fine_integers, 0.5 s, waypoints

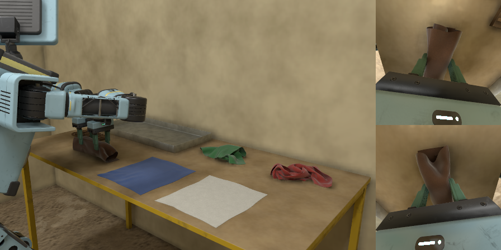R 439 -65 858, 1 0 -100, -100 0 -1, 50. L 438 55 859, 0 -1 -100, 100 1 0, 50. Base. Camera -471 -1357 1366, 73 63 -26, 65 -76 1
43897,-6452,85776,-22212,22158,-93,5026,43774,5463,85852,22099,22244,-128,5026,0,0,0

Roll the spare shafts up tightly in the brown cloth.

41344,-6479,83729,-22202,22159,-101,4740,41190,5390,83788,22155,22300,-138,4737,-1,0,0
